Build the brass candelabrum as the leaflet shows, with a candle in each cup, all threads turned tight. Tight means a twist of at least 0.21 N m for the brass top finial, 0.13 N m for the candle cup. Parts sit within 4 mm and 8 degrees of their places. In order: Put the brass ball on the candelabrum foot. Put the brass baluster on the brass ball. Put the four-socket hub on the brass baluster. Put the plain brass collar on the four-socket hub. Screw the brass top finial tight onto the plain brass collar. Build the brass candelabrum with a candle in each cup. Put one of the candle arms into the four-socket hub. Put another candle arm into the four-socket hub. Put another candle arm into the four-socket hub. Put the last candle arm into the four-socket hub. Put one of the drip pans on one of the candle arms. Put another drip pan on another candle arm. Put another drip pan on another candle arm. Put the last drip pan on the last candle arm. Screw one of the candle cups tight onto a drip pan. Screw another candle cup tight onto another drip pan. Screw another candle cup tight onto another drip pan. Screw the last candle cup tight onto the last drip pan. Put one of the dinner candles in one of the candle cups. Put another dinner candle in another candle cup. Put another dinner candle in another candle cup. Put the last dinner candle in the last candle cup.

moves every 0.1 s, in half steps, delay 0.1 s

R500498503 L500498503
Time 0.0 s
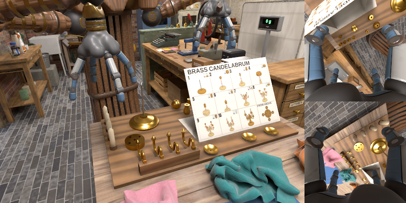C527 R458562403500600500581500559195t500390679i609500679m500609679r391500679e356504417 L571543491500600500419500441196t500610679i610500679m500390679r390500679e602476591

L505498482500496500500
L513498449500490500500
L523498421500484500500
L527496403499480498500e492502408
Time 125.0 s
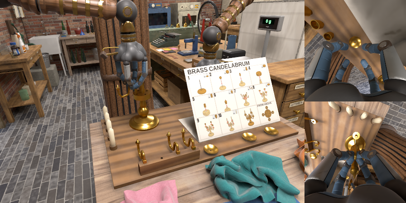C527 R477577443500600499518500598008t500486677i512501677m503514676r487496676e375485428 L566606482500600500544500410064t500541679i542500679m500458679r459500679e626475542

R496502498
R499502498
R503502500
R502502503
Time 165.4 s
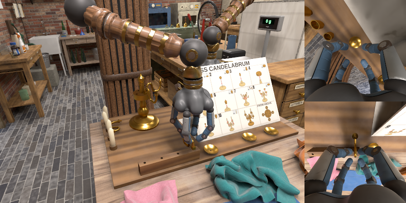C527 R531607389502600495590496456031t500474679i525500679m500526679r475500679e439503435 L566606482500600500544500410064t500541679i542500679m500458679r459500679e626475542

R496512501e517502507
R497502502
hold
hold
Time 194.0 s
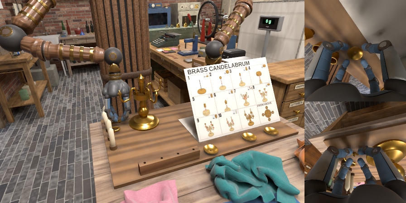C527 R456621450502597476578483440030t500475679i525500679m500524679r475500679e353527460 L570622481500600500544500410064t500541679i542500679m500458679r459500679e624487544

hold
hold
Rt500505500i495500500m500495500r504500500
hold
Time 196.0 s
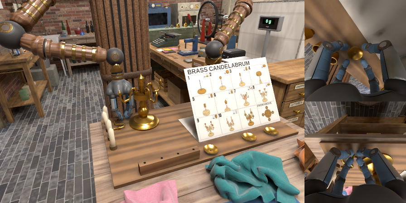C527 R460622458505599484590489458019t500481679i519500679m500519679r479500680e357523454 L570622481500600500544500410064t500541679i542500679m500458679r459500679e624487544

R495504528522500507500
R497506527517500507500r506498498
R498508521513500505500r507497497
R498508514r508497497
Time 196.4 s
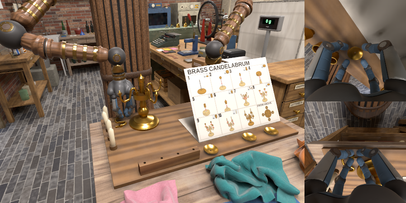C527 R459622463500600498591499458020t500481679i519500679m500521679r477502680e359522453 L570622481500600500544500410064t500541679i542500679m500458679r459500679e624487544

Rm501498499r509497497
R496506508r509497497
Rm500497499r509497496
Rr508497496
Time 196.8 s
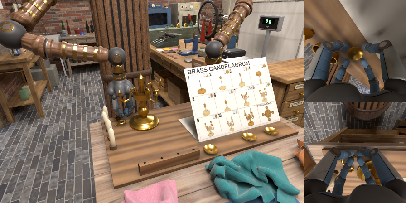C527 R459622464500600499591500457019t500481679i519500679m501520679r481500679e360522452 L570622481500600500544500410064t500541679i542500679m500458679r459500679e624487544

hold
Rr503499499
Rt500495500i505500500m500505500r496500500
R498498501t500494500m500506500r495500500
R498498501500504500500r493500500
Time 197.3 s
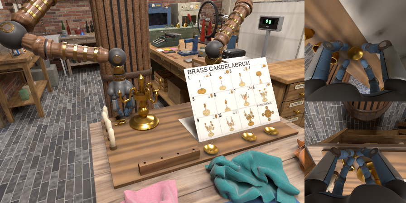C527 R459622464500600500590500457019t500480679i520500679m500519678r484499677e360523453 L570622481500600500544500410064t500541679i542500679m500458679r459500679e624487544

R499498498500510500500t500499500r494501501
R498500497500514500500r496501502
R497502495500516500500
R498502497500512500500
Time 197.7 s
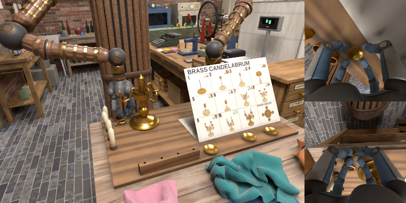C527 R459622464500600500588500452028t500476679i524500679m500524679r477499678e359524454 L570622481500600500544500410064t500541679i542500679m500458679r459500679e624487544

hold
hold
R498500501
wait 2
Rt500502500i497500500m500498500r503501500
Rt500504500i495500500m500496500r505500500
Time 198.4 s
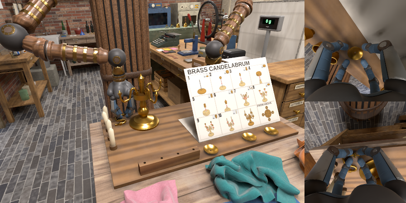C527 R459623463500600500585500447028t500476679i524500679m500524679r476500679e359525455 L570622481500600500544500410064t500541679i542500679m500458679r459500679e624487544

Rt500505500i495500500m500496500
Rt500499500i494500500m500495500r506500500
Ri494500500m500495500r506500500
Rt500497500i494500500m500495500r506500500
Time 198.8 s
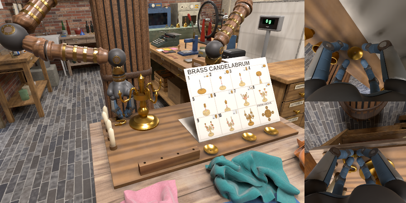C527 R459623463500600500585500447021t500479679i519500679m500520679r482500679e359525455 L570622481500600500544500410064t500541679i542500679m500458679r459500679e624487544

Ri493500499m500495500r506500499
Ri498500499m500495500r501500499
Rm500495500
Rt500501500i496501498m500499499r503500499
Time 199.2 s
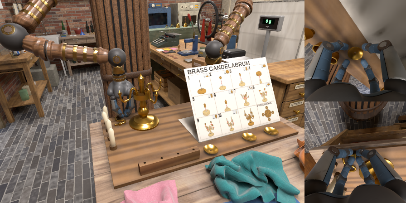C527 R459622463500600501585500447018t500477679i517499680m500515679r485500680e359525455 L570622481500600500544500410064t500541679i542500679m500458679r459500679e624487544

Rt500512494i478501488m500482489r520500489
Rt500524485i462501473m500467474r536500474
Rt500530479i453501460m500457463r545500461
Rt500523484i454502460r546500460
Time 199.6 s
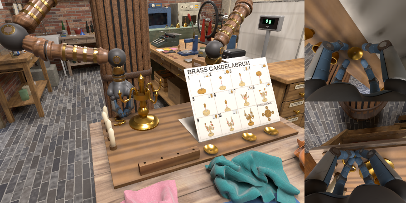C527 R459623463500600501585500447005t500485674i514498679m500510677r487500678e359525455 L570622481500600500544500410064t500541679i542500679m500458679r459500679e624487544

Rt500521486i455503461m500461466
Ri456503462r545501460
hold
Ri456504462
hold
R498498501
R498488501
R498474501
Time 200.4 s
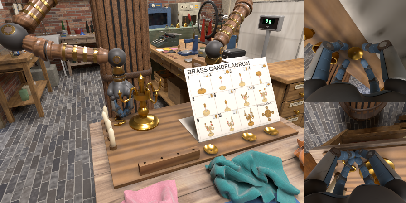C527 R459623463500600500585500447004t500486674i513498678m500509676r488500678e359525455 L570622481500600500544500410064t500541679i542500679m500458679r459500679e624487544

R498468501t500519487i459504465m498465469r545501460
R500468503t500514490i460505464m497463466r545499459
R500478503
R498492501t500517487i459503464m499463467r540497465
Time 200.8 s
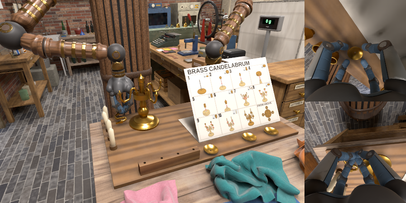C527 R459617463500600500585500447000t500490672i510497677m501508676r491503677e358523454 L570622481500600500544500410064t500541679i542500679m500458679r459500679e624487544

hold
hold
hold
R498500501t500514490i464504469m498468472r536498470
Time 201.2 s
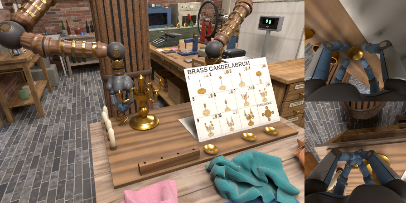C527 R459616463500600500585500447000t500491672i509496677m502508676r491502677e358523454 L570622481500600500544500410064t500541679i542500679m500458679r459500679e624487544

Rt500502498i483504485m498486487r517498486
Rt500489505i507504499m498509500r493498499
Rt500484507i517504502m497518503r484499502
Ri519505504m497517505
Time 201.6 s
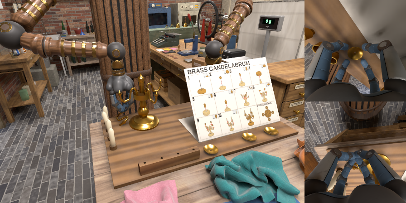C527 R459616463500600500585500447000t500489672i509496675m503508674r490501675e358523454 L570622481500600500544500410064t500541679i542500679m500458679r459500679e624487544

Ri516502504
Ri506501502r495500502
Ri500499500
Ri498500500
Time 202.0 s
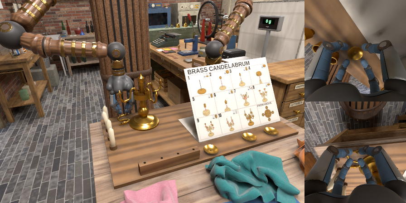C527 R459616463500600500585500447031t500475679i527500679m500525679r475500679e358523454 L570622481500600500544500410064t500541679i542500679m500458679r459500679e624487544

hold
Ri499500500
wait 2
R503504505499490498500
R507510507499480498500
R506514505500480500500
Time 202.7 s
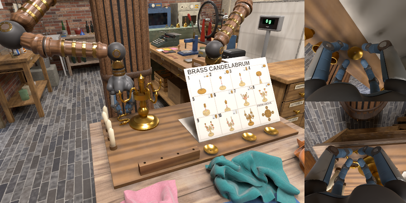C527 R460617463500600500588500452031t500474679i526500679m500525679r474500679e358523453 L570622481500600500544500410064t500541679i542500679m500458679r459500679e624487544

R503518505500484500500
R502522506500490500500
R501524504
R498518501
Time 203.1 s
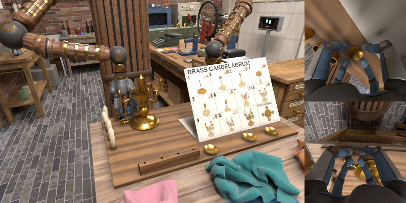C527 R461621464500600500592500461031t500474679i526500679m500525679r474500679e361522451 L570622481500600500544500410064t500541679i542500679m500458679r459500679e624487544

R498510501
hold
Rm500501500
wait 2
Rt500505500i495500500m500495500r505500500
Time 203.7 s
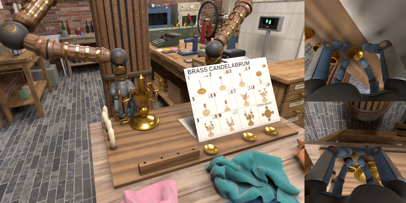C527 R461623464500600500592500461031t500474679i526500679m500526679r474500679e362523452 L570622481500600500544500410064t500541679i542500679m500458679r459500679e624487544

hold
Rt500505500i494500500r506500500
Rt500505500i494500499m500494500r507500499
Rt500505500i494500500m500495500r507500499
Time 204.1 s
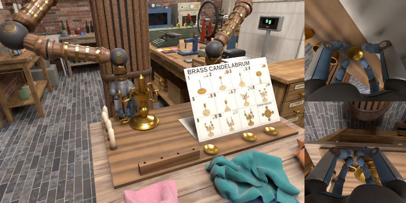C527 R461623464500600500592500461022t500480679i521500679m500521679r477500680e361523452 L570622481500600500544500410064t500541679i542500679m500458679r459500679e624487544

Rt500499500i494500500m500495500r507500499
Rt500498500i495500500m500494500r508500499
R500504507502500499500i499500499m500499499
Rr509500498e502498496
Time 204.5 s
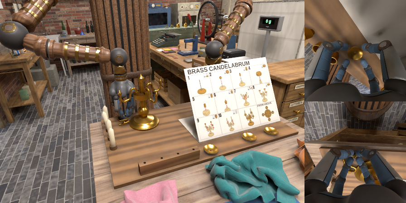C527 R461622463500600499592500461016t500480679i516499680m499516680r479500681e362523452 L570622481500600500544500410064t500541679i542500679m500458679r459500679e624487543

R499506508r510500498
Rr510500498
Rr511500497
Rr512500497
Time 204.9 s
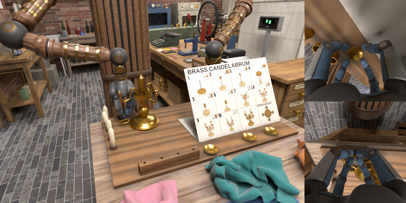C527 R460622463500600498592500461017t500480679i517500679m499517678r481500682e362522451 L570622481500600500544500410064t500541679i542500679m500458679r459500679e624487544

Rr513500496
Rt500502499i498500499m501499499r508500495
Rt500506497i493500496m500494497r512500493
Rt500509495i488500493m500489494r515500490
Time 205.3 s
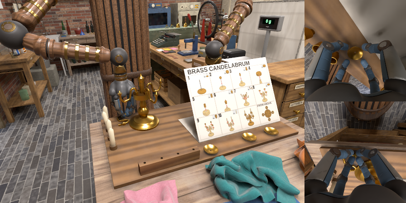C527 R461622463500600499592500461016t500480679i517500679m500516678r486500681e362522451 L570622481500600500544500410064t500541679i542500679m500458679r459500679e624487544

Rt500509496i487500493m500488494r517499491
Rr516499491
Rt500506497m500491495
hold
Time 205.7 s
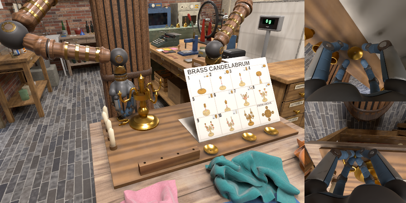C527 R461623464500600499592500461010t500483678i515500677m500513677r487501680e362523451 L570622481500600500544500410064t500541679i542500679m500458679r459500679e624487544

Rm500491495
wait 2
R499502506
R499500506
R498496504
R500492503
R500490503
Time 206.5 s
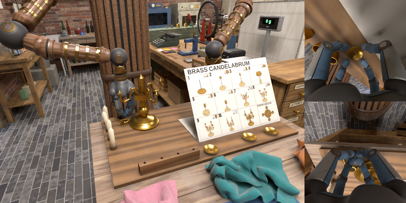C527 R461622464500600500592500461009t500484677i515499677m500513677r487501680e362522451 L570622481500600500544500410064t500541679i542500679m500458679r459500679e624487544

R500490503i489502494m500491495r516498491
R498490501t500504498r516499491
R498492501
hold
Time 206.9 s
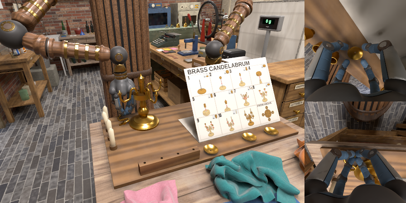C527 R461620464500600500592500461007t500485677i515499677m500512676r487500680e361522451 L570622481500600500544500410064t500541679i542500679m500458679r459500679e624487544

hold
Ri488503494
hold
hold
R496500508
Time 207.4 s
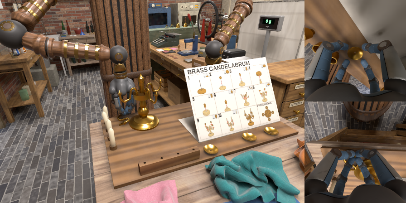C527 R461620464500600500592500461007t500485677i514499678m500511676r487500680e361522451 L570622481500600500544500410064t500541679i542500679m500458679r459500679e624487544

R493502515t500503498
R493506515i488503493m499492495
R494508512
R496508508
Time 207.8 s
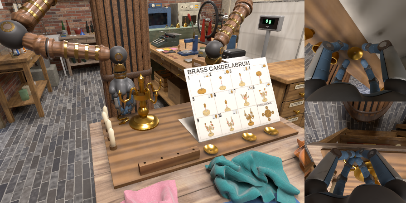C527 R460621466500600500592500461006t500485676i514499678m500511676r487500680e361522452 L570622481500600500544500410064t500541679i542500679m500458679r459500679e624487544

R497508502i490502494m500493496
R498508501r512500493
Rt500502499m501493496
hold
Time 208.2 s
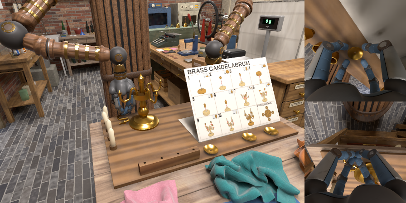C527 R460622467500600500592500461004t500486676i513500677m500510675r489500679e361523452 L570622481500600500544500410064t500541679i542500679m500458679r459500679e624487544

hold
Rt500501500i495501497m500496498r506500497
Rt500500499i499500500m499500500r501500500
Rt500499500i501500500m500501500r499500500
Rt500498500i502500500m500502500r498500500
Rt500497500i503500500m500503500r498500499
Rt500497500i504500500m500503500r498500499
Rt500492501i509501502m500509502r491500499
Rt500493502i511501502m500512503r488500499
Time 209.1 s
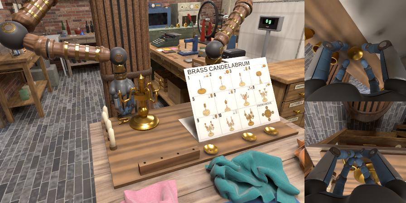C527 R460622467500600500592500461010t500483676i515499676m500513675r486500679e361523452 L570622481500600500544500410064t500541679i542500679m500458679r459500679e624487544

Rt500495503i510501503m501510504r487500500
R498500501t500499502i504500502r495500501
Ri500500501r500500501
hold
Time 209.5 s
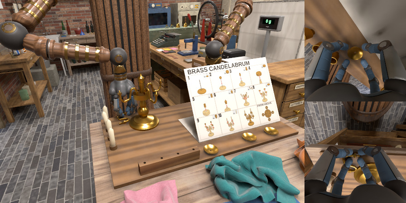C527 R460623467500600500592500461028t500476679i526500679m500524679r474500678e361523452 L570622481500600500544500410064t500541679i542500679m500458679r459500679e624487544

hold
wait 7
R497500502495500496500
R495500503489500491500
R495500506484500487500
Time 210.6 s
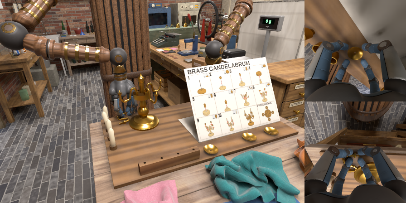C527 R460623467501600498592498461028t500476679i524500679m500524679r476500679e360523453 L570622481500600500544500410064t500541679i542500679m500458679r459500679e624487544

R495502506480500482500
R495502506479500481500
R495502506477500482500
R497502507481500484500
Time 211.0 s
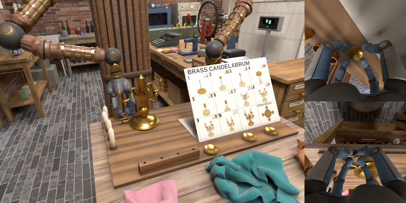C527 R459623467513598485591482462028t500476679i524500679m500524679r476500679e353524458 L570622481500600500544500410064t500541679i542500679m500458679r459500679e624487544

R497502507485500486500
R497500507490500492500
R498500504495500496500
hold
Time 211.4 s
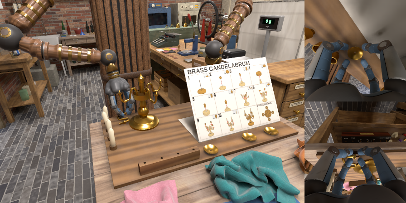C527 R459623468522594474588469465028t500476679i524500679m500524679r476500679e347526464 L570622481500600500544500410064t500541679i542500679m500458679r459500679e624487544

R498500501499500498500
hold
hold
hold
